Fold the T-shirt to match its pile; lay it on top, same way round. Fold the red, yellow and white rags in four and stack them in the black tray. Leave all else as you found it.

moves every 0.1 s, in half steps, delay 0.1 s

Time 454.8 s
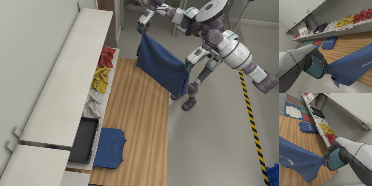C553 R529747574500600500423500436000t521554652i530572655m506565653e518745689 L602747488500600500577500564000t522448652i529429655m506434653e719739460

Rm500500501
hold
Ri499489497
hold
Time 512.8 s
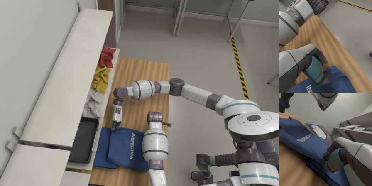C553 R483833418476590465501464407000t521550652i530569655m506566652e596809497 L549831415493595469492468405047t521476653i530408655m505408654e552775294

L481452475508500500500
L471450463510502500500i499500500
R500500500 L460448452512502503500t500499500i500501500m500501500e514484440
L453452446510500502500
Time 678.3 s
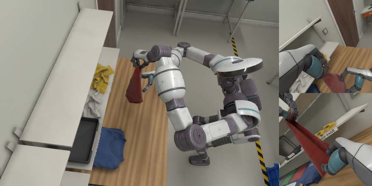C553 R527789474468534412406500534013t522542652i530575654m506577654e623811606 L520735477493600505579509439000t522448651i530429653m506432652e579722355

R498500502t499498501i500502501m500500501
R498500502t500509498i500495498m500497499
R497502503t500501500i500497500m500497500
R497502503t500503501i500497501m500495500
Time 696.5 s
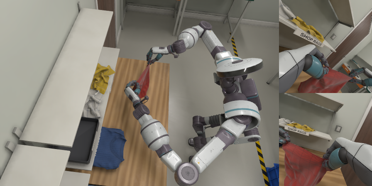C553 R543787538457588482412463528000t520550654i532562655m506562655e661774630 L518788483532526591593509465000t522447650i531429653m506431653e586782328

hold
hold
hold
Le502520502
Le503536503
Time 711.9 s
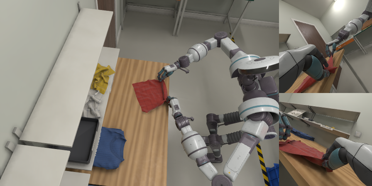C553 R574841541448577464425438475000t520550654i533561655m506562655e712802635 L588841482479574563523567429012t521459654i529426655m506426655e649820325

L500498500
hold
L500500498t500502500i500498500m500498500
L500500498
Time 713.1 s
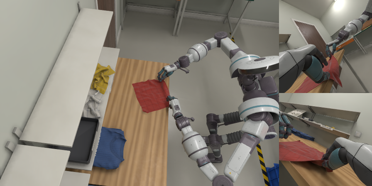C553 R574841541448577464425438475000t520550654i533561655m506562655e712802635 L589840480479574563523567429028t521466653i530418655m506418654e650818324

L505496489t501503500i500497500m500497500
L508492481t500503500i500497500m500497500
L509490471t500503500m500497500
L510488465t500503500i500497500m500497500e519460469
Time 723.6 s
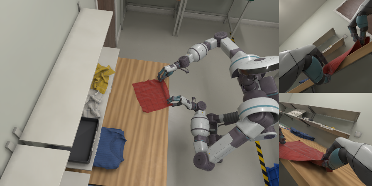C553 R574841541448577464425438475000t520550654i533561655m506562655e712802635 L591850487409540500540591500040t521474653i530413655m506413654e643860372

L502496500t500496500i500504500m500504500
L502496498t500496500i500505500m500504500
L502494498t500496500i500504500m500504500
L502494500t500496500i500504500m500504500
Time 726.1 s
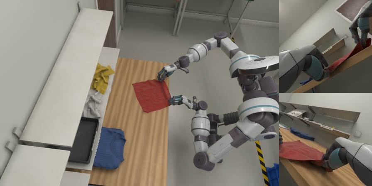C553 R574841541448577464425438475000t520550654i533561655m506562655e712802635 L592848487409540500540591500012t521459653i530426655m506426654e644860372

L502498498t500497500i500502500m500503500e496496501
L502498498t500497500i500505500m500505500e496496501
Lt500496500i500506499e500498502
L502500500t500496500i500506500m500505500
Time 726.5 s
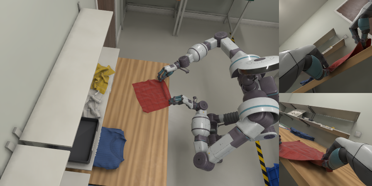C553 R574841541448577464425438475000t520550654i533561655m506562655e712802635 L593848487409540500540591500005t522455653i530430655m506429654e643859372

L502500500i500505500m500505500
Lt500497500i500505500m500505500
Lt500496500i500506499m500505500
Lt500495500i500506499m500505500
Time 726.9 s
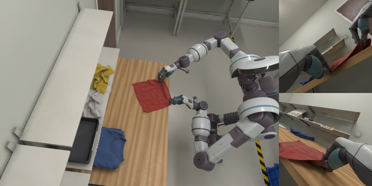C553 R574841541448577464425438475000t520550654i533561655m506562655e712802635 L593848487409540500540591500000t521453654i530434655m506436655e644859372

Lt500494500m500504500
Lt501488497i500509497m500503499
Lt502478492i499516494m500506497
Lt503470488i498521491m501509495
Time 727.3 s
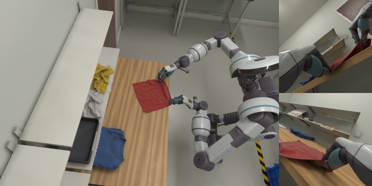C553 R574841541448577464425438475000t520550654i533561655m506562655e712802635 L593848487409540500540591500000t521453655i531435656m506438655e644859372

hold
hold
Li493516493
Li492514494
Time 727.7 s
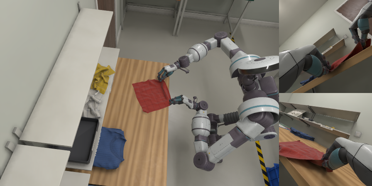C553 R574841541448577464425438475000t520550654i533561655m506562655e712802635 L593848487409540500540591500000t520449653i537441654m507439654e644859372

hold
hold
R498498500500500498500 L496496499501498496500i495515493
R496494499 L494490499499498494500i496516493
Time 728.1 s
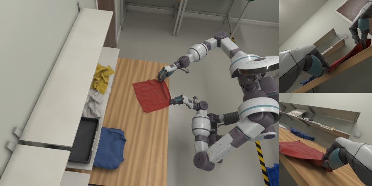C553 R574841541448578465425439475000t520550654i533561655m506562655e712801635 L593847487409542499542591500000t518449653i533439654m506438655e644860372

R494488499503498497500 L491482496500498490500
R492484498503498495500 L489476495501498486500
R486478497504500493500 L485468495500496482500
R484478496504498491500 L483466494500494480500i494513494e494506517
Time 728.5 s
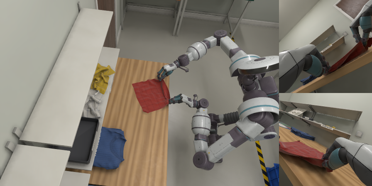C553 R572838541451580465423441474000t520550654i533561655m506562655e709798636 L591844486413549498549587501000t518447653i535442653m506437655e643859373

R484476496504498491500 L481466492500496480500e508514520
R484476496504498491500 L481468492501496478500e507514524
R483476494504498491500 L479466491500496480500e506516530
R481476494504498491500 L477468493500496480500i496515493e512522538
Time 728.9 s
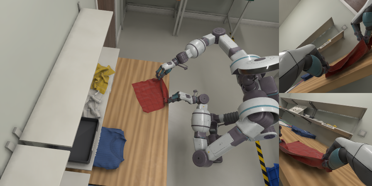C553 R569833540457584467420447471000t520550654i533561655m506562655e703793636 L588837484422562495562578504000t517446652i533441654m506436656e643861377

R479478493504498491500 L477472493501494478500e518530547
R479478495506498491500 L477470491502494480500e517528551
R477480495506500491500 L476472490502496480500e516526555
R475478492504500491500 L474472490502496480500e513522560
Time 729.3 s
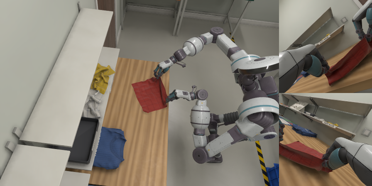C553 R565829539463588470417454468000t520550654i533561655m506562655e697790636 L583831482433574494574567507000t517446652i531439654m506436656e646867387

R473478492507498489500 L474474490502496480500e510518566
R473478492507498489500e455490490 L472474490500494480500e493506560
R471480491507500489500e454490488 L470476489500494480500e475490550
R469480491507500489500 L468476489502496480500e466482542
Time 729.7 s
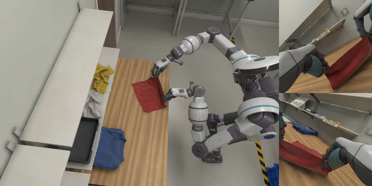C553 R558824537471592474414463465000t520550654i533561655m506562655e685789633 L576825479448585493584552511000t517446652i531439654m506436656e645869402

R468482489507498489500 L470478489503496478500e467480540
R468480489506498491500 L468476489503496478500e465476539
R469480491506500491500 L469480491502496480500
R473484492506500491500 L474484490502496484500
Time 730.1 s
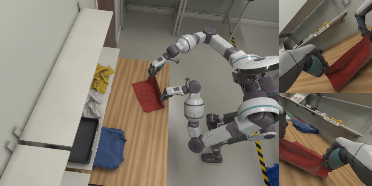C553 R552820534479595478412472463000t520550654i533561655m506562655e675788629 L570821477463593494591538515000t516446652i531439655m506435656e638865411

R479488493506500493500 L479488491503496488500e487490532
R485492495505500497500 L485490495502498490500e500500537
R492496498 L492496498e504502528
hold
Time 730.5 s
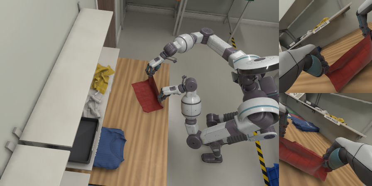C553 R548819533482596481411476462000t520550654i533561655m506562655e669787627 L567820475470595495594530516000t516446652i530439655m506435656e636864417

R500498500500500500500
hold
hold
hold
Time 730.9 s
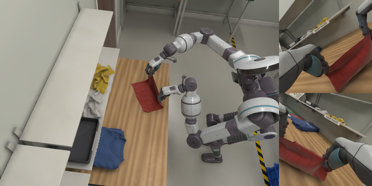C553 R548818533482596481411476462000t519550654i533561655m506562655e669787626 L567820475469595495594531516000t516446652i530439655m506435656e637864417

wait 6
R496502499500500498500 L498500500500500502500
R492502498 L495502497499502504500
R489502495503500497500 L491504496499504506500
R487502495503500495500 L489504495500504508500
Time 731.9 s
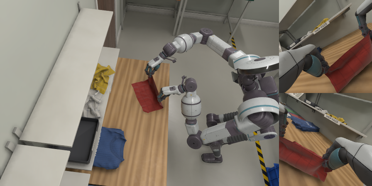C553 R547819533483597482410477462000t519550654i533561655m506562655e667788625 L566820475467594494593534515000t516446652i530439655m506435656e637865415

R485504493504498493500 L487504493499506512500
R481506492504498493500 L485506493499508514500
R479506491506500491500 L483506492499508514500
R481504494506500491500 L483506492499508512500
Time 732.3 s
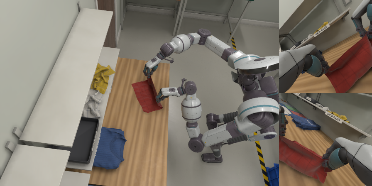C553 R544820531488598484410483460000t519550654i533561655m506562655e663788623 L563821474459591495590541511000t516446652i530439655m506435656e639866410

R481504494504500493500 L485506493501508513500
R481504494504500493500 L485506493501508515500
R481506492506500493500 L483508492499508514500
R481504492506500493500 L483506492499508514500
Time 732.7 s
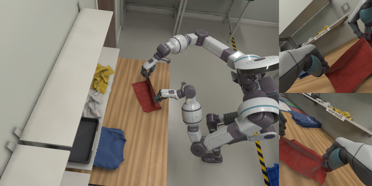C553 R540821530495599488409490460000t519550654i533561655m506562655e655787618 L559822472449586498586551505000t516446652i530439654m506435656e644868401

R481504492504498493500 L485506493499506512500
R485502495503498495500 L489506495500506510500
R488502497503500497500 L491504496500504508500e509500469
R492502498503500497500 L495502497501504506500
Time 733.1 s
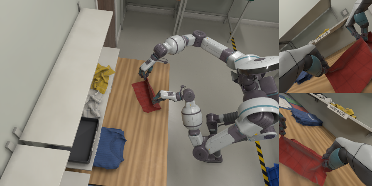C553 R537822529499599490409495459000t519550654i533561655m506562655e651787615 L556823471443582499582557501000t516446652i530439654m506435656e646869396

hold
hold
hold
hold
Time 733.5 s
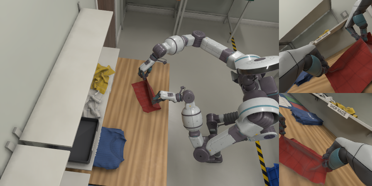C553 R536822528500600491409497458000t519550654i533561655m506562655e649786614 L555823471441581500581559500000t516446652i530439654m506435656e647869393

hold
Le489490483
Le470470459
L498500500e458454441
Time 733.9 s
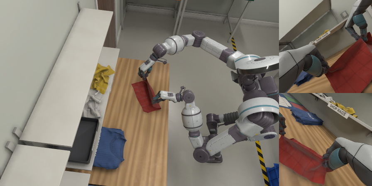C553 R536822528500600491409496458000t519550654i533561655m506562655e649786614 L555823471441581500581559500000t516446652i530439654m506435656e646868391

Le456448439
L500500498500500500500e456444441
L500500498e457440445
Le458438450
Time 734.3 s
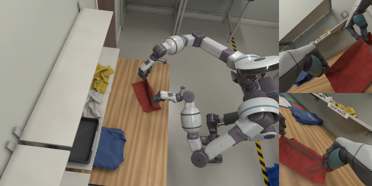C553 R536822528500600491409496458000t519550654i533561655m506562655e649786614 L555823471441580499580559501000t516446652i530439654m506435656e637858379

Le459436454
Le461436456
Le464434461
Le465434463
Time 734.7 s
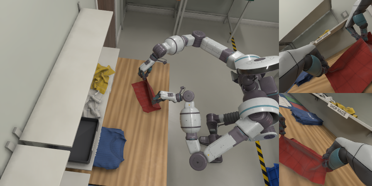C553 R536822528500600491409496458000t519550654i533561655m506562655e649786614 L555823471441580500580559501000t516446652i530439654m506435656e627841367

Le466432468
Le470432471
Le471430473
L500500498e472430477
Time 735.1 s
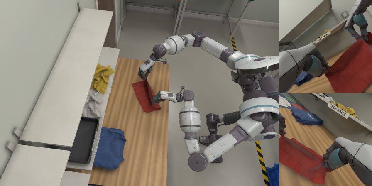C553 R536822528500600491409496458000t519550654i533561655m506562655e649786614 L555823471440580500580560501000t516446652i530439654m506435656e620826360

Le474432480
Le473430484
Re500494502 Le476430487
Le478430489
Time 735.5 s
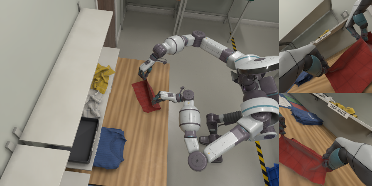C553 R536822528500600491409497458000t519550654i533561655m506562655e649786614 L555823471441580500580559501000t516446652i530439654m506435656e615811356

L498498498e480428489
Le485444495
hold
hold
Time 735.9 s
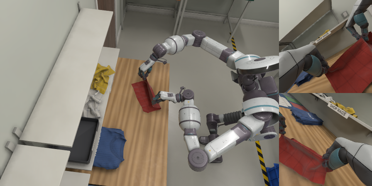C553 R536822528500600491409496459000t519550654i533561655m506562655e649786614 L555823471441581500581559500000t516446652i530439654m506435656e611801355

hold
hold
R496502499500500498500 L498502500498500498500
R492506498 L494504499499498494500
R489510495503500497500 L488508497500498490500
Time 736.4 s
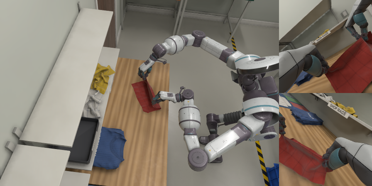C553 R536823528501600491409497459000t519550654i533561655m506562655e648786613 L555823471443582499582557501000t516446652i530439654m506435656e611801355

R487514495504500493500 L486512497501498488500
R483514492504500493500 L485514495500496484500e496490501
R481516492504500493500 L481514494500496482500
R481518494506500493500 L479512493500496482500
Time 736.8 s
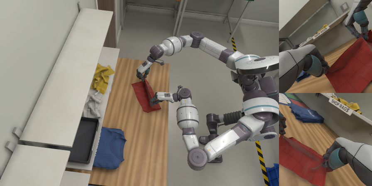C553 R533825527506600493409502458000t519550654i533561655m506562655e645786611 L552826470451587498587549503000t516446652i530439654m506435656e611800356

R483520494506500491500 L481514494500496482500
R483518494506500491500 L483514494500496480500
R483518494504500493500 L483514494500496480500t508478491
R485518495504500493500 L483516494502498482500
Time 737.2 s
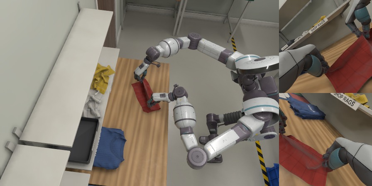C553 R529830526513599497410510459000t519550654i533561655m506562655e638786604 L548830468466594497594534506000t516446652i530439654m506435656e610799357

R485518495506500493500 L482516496502498482500e498494502
R485518495505500495500 L483516494500498480500e495490505
R485518495503500495500 L483514494500498480500
R486518497504500493500 L482516496502498480500
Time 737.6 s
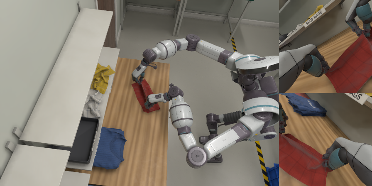C553 R526834524518598500410516459000t519550654i533561655m506562655e633787599 L545834467480598498598520508000t516446652i530439654m506435656e609798358

R487516495506500493500 L482516496502498480500
R487516495505500495500 L483516494500498480500
R487516495503500495500 L483516494500498480500
R487518495503500495500 L484516496503498478500
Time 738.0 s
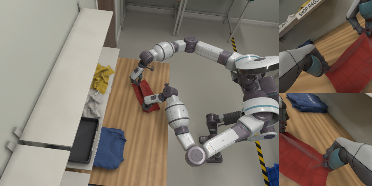C553 R524837524522598503411521460000t519550654i533561655m506562655e630787596 L542837466493600499599507509000t516445652i530439654m506435656e608799360

R488518497503500495500 L484516496503498478500
R490516498503500495500 L485514495502498482500
R491514496503500497500 L489512495502500484500e494494507
R492510498503500497500e492492490 L492510498501500488500
